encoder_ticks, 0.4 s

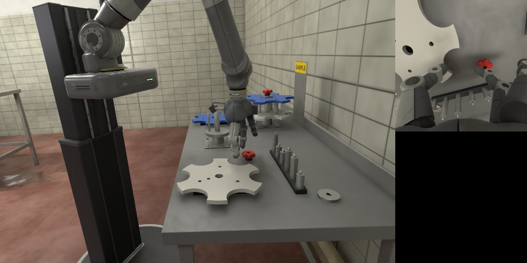R joints -20 44 -3 118 5 20 -91, 495 138 80, 1 1 -100, -8 100 1, 63, tips 0 -44 176, 30 122 159, 0 42 178, -30 122 159. Torso joints 884. Base. Camera 775 -623 401, -48 82 -30, 87 48 -7
1819,2551,2011,3394,2099,2275,1013,63,0,-44,176,30,122,159,0,42,178,-30,122,159,884,0,0,2048

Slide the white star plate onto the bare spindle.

1977,2526,2023,3456,2113,2235,991,64,0,-44,176,30,123,158,0,43,178,-30,124,157,884,0,0,2048
